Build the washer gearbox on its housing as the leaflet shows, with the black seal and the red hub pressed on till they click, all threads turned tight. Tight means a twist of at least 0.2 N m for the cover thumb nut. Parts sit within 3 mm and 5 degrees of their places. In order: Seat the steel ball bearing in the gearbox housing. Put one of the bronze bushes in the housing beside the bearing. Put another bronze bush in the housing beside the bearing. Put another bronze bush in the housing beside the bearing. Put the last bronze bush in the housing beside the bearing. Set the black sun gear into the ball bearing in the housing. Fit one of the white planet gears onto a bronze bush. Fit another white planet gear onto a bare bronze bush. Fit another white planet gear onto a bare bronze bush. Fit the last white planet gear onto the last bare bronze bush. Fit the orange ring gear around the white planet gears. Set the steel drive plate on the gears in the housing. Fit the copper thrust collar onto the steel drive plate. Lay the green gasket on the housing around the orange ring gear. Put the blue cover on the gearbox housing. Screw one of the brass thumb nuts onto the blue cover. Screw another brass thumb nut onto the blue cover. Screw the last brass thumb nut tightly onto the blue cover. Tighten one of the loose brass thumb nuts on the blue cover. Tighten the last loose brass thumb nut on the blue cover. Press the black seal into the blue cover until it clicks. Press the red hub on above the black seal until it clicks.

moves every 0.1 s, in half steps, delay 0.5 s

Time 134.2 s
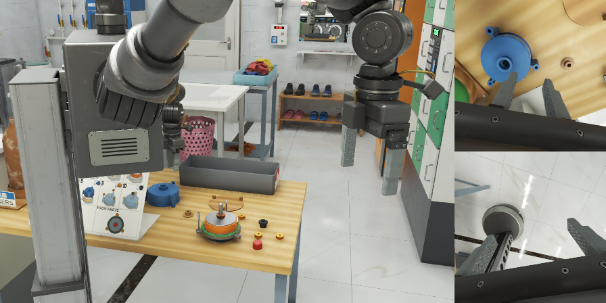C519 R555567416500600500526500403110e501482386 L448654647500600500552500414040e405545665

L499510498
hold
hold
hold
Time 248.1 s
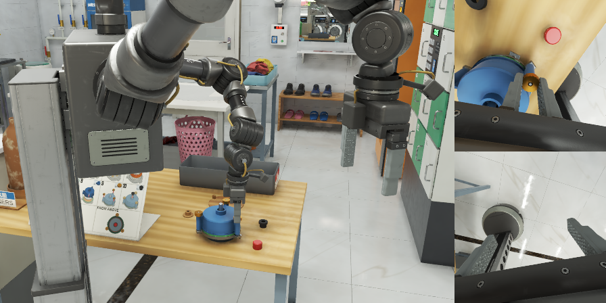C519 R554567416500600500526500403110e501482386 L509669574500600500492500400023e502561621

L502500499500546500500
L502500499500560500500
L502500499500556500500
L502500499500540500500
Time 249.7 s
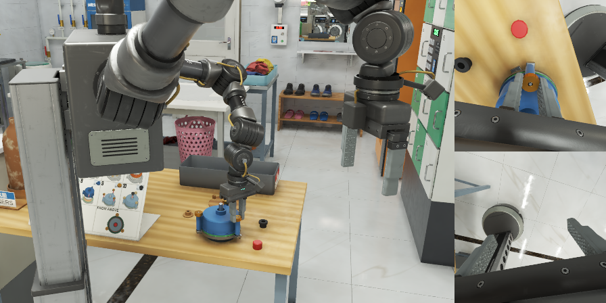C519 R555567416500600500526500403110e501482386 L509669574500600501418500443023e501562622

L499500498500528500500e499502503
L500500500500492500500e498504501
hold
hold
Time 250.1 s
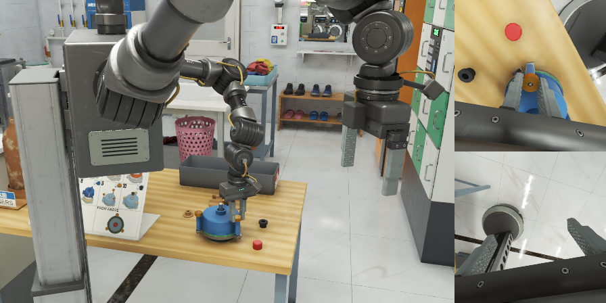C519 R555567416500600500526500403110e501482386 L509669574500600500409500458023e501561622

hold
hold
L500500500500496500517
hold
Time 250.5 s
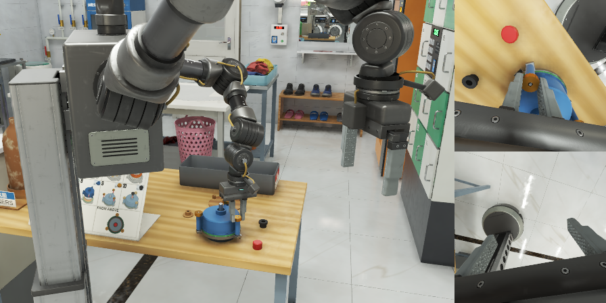C519 R555567416500600500526500403110e501482386 L509669574500600501407500463023e501562621

hold
hold
hold
hold
hold
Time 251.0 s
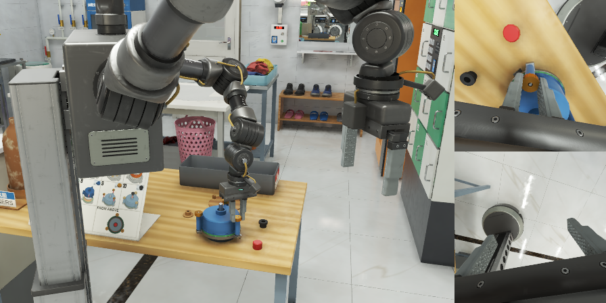C519 R555567416500600500526500403110e501482386 L509669574500600501408500461023e501561621

hold
L498482501500492500500
L499466503500478500500
L498454505500444500500
L495458510500412500500
L494462519500392500500e483482530
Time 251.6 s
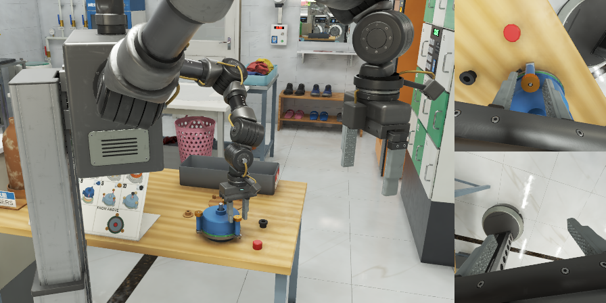C519 R555567416500600500526500403110e501482386 L509669574500600501408500460040e501562621

L492468529500386500500e478484534
L489476534500384500500e474490538
L489482538500384500500e468498540
L488488541500386500500e464502541
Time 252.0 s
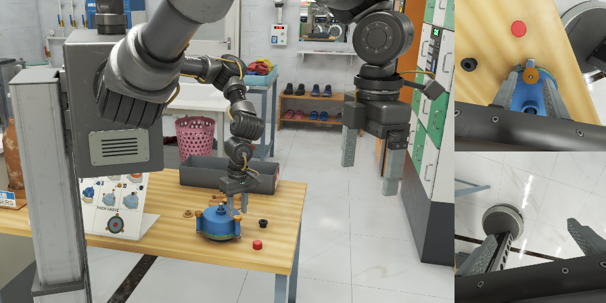C519 R555567416500600500526500403110e501482386 L509663575500600500420500440040e501559623

L488492541500386500500e464498541
L488496541500386500500
L486498544500384500500
L486502544500386500500
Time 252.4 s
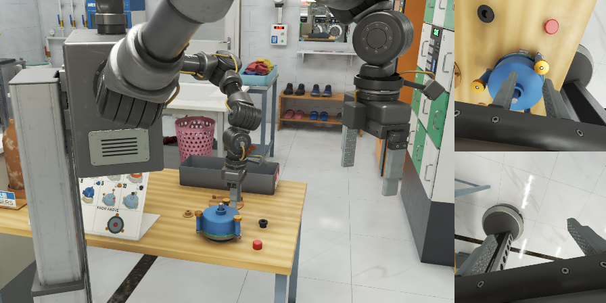C519 R555567416500600500526500403110e502482386 L507657580500600500483500401040e497556630

L488502543500386500500
L488504543500386500500e461506532
L488508541500386500500e464504529
L488512541500386500500
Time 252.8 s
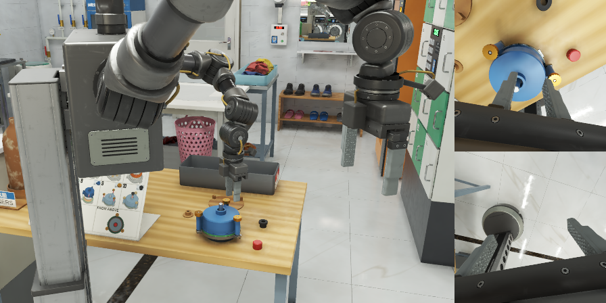C519 R555567416500600500526500403110e501482386 L505656588500600500555500417040e490556637

L487516539500386500500
L490522536500384500500
L490530529500386500500
L493536522500390500500e481524505
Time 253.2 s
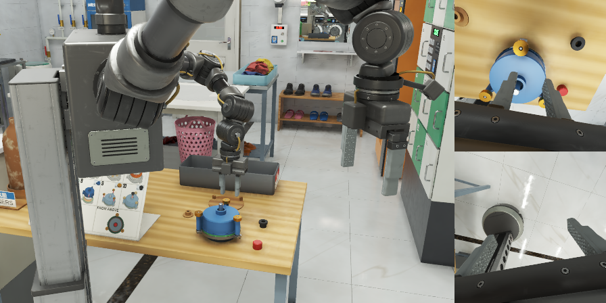C519 R555567416500600500526500403110e502482386 L503656596500600500597500477040e482558644

L496538512500400500500
L498536507501430502500
L501532502500464500500
L500522500500488500500
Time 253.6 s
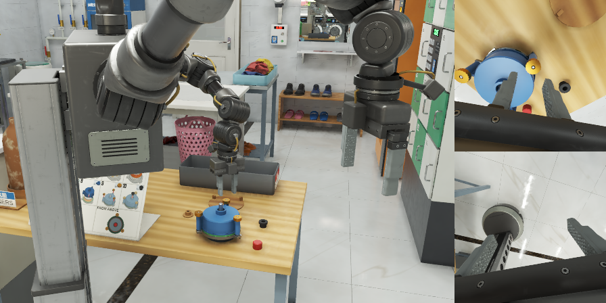C519 R555567416500600500526500403110e501482386 L500660603500600500587500550040e475560649

hold
hold
hold
L500500500500512500460
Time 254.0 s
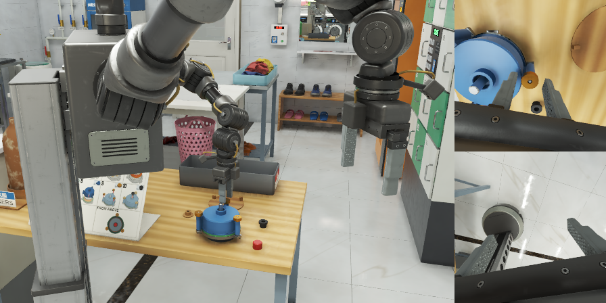C519 R555567416500600500526500403110e501482386 L500667606500600500545500589040e472565650

L500500500500528500500
L500500500500564500500
L499500498500596500500
L500500500500616500500e512484498
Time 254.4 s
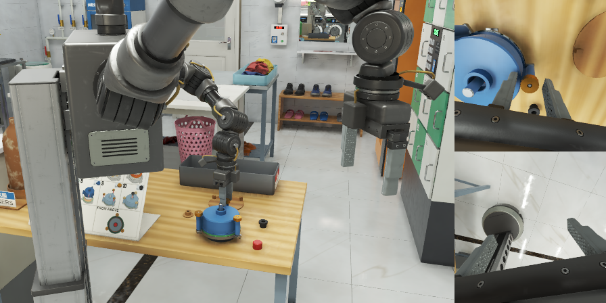C519 R555567416500600500526500403110e501482386 L500669606500600500543500590040e471567649

L499500498500620500500
L499500498500622500500
L499500498500622500500e512484498
L497500499500622500500
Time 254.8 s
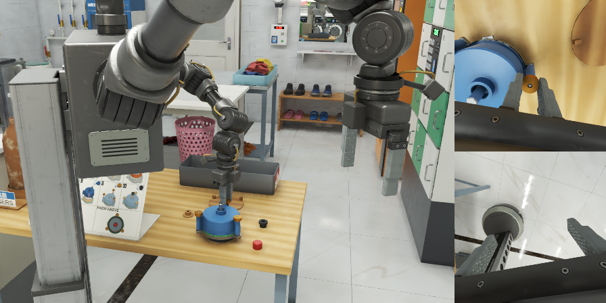C519 R555567416500600500526500403110e501482386 L500669606500600500566500575023e472567649

L497500499500622500500
L497500499500622500500e513484495
L497500499500620500500
L496500500500622500500
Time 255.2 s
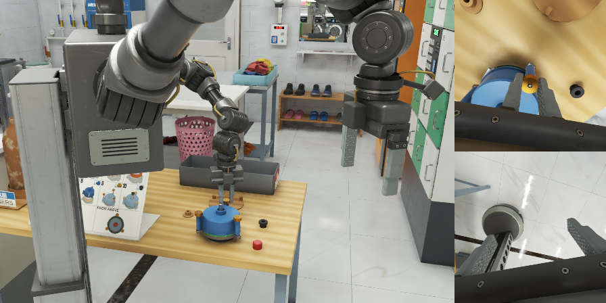C519 R555567416500600500526500403110e501482386 L500669606500600500600500507023e474564649

L496500500500620500500e502498499
L496500500500606500500
L496500500500590500500
L496500500500582500500
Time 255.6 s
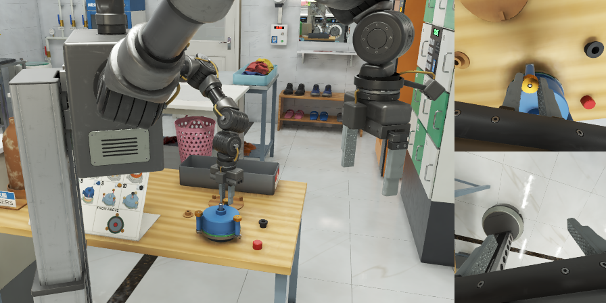C519 R555567416500600500526500403110e501482386 L500669606500600500575500434023e476561648

L494500500500578500500
L494500502500578500500e493506503
L494500502500576500500
L494500502500576500500
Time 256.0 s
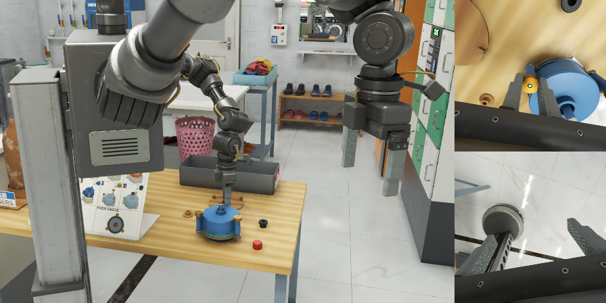C519 R555567416500600500526500403110e501482386 L500669606500600500510500401023e477560647

L494500502500576500500
L494500502500578500500e498502501
L495500504503580501500e493506505
L495500504503580501500
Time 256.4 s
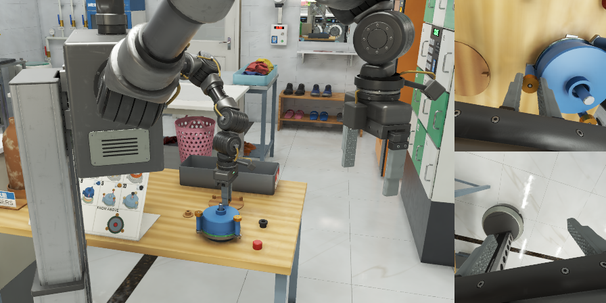C519 R555567416500600500526500403110e501482386 L500669605500600500460500409023e478559647

L495500504502576499500
L498500501500484500500e500500500
hold
hold
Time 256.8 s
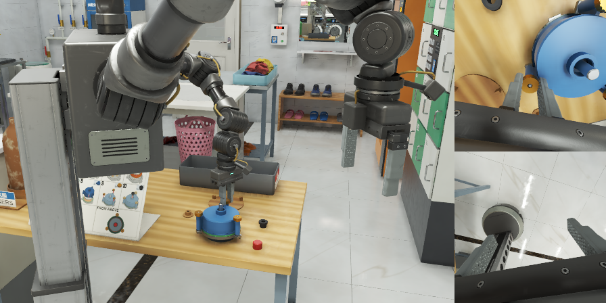C519 R555567416500600500526500403110e501482386 L500669605500600499421500439023e478559647

hold
hold
L500500500500496500517
hold
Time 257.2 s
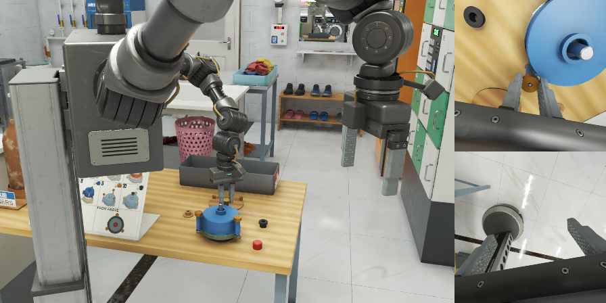C519 R555567416500600500526500403110e501482386 L500669605500600500411500454024e477560647

hold
hold
hold
hold
L500478500500492500500
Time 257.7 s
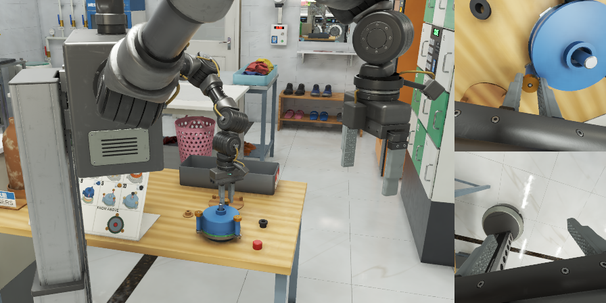C519 R555567416500600500526500403110e502482386 L500669605500600500414500450026e477560647

L504454499500480500500
L522430496500448500500
L547428493500418500500
L576464491500398500500
L592514489500394500500e550516458
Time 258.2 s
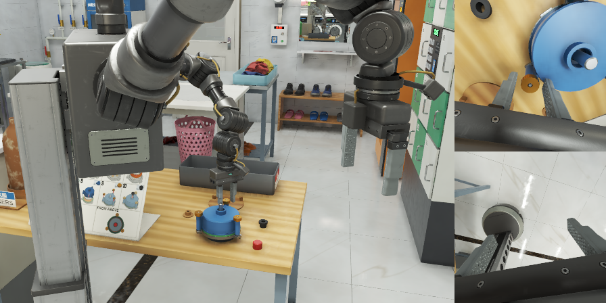C519 R555567416500600500526500403110e502482386 L500669605500600500414500448040e477560647

L600552488500390500500
L598568487500392500500
L585576487500396500500
L571578490500404500500
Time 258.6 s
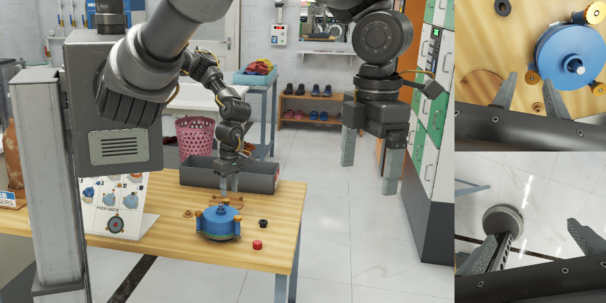C519 R554567416500600500526500403110e502482386 L504658605501600500433500425040e478554648

L547566493500424500500
L525548497501448497500
L508526499501474497500
hold
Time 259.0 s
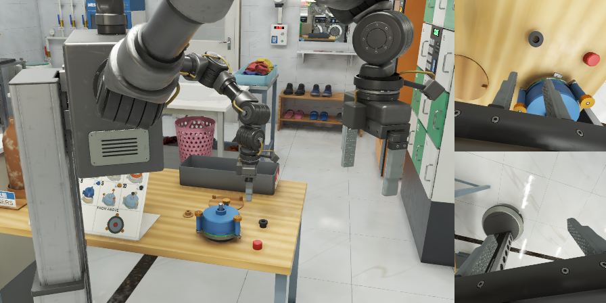C519 R555567416500600500526500403110e501482386 L522664602500600500498500400040e487560639

L500500500500498500500
L500500500
hold
hold
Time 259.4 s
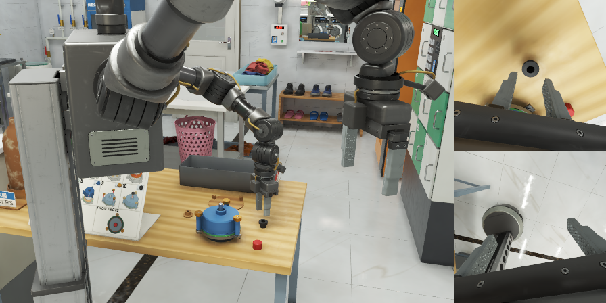C519 R555567416500600500526500403110e501482386 L532677601499600500548500412040e492572629

L501520502500500500506
L501538504
L499544503
L501532502
